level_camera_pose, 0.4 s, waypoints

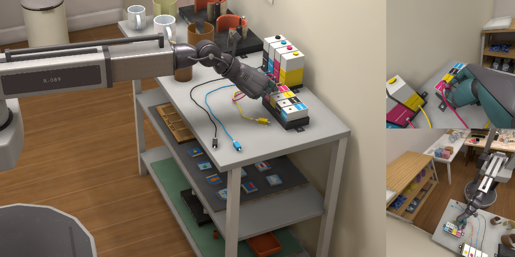R 217 1034 1610, 51 66 55, 67 10 -73, 0, tips 17 47 120, 20 70 123, 7 33 71, -8 29 64, -17 31 57. Base. Camera 1105, 0 59 80, 100 1 0
R554759653551566555567510427000t500500500i500500500m500500500r500500500l500500500 B500500500

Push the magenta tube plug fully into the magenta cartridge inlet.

R554759652549567555567511427000t500498500i501502500m500499499r499500500
